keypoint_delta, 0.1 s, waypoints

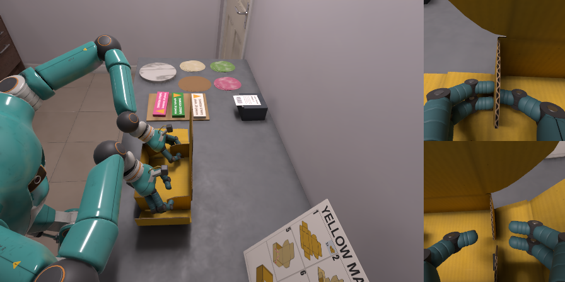R -75 656 429, 57 82 7, 8 3 -100, 40, tips 0 -30 129, 12 26 130, -12 27 130. L -64 721 661, 73 68 5, 7 0 -100, 0, tips 0 9 128, 12 -6 129, -12 -6 129. Base. Camera 1537, 5 69 72, 100 -8 0

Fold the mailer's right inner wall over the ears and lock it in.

R501475489481509512483514504t500499500i500503500m500503500 L496516500507492501507492501t500489492i500512494m500508495 B500500500
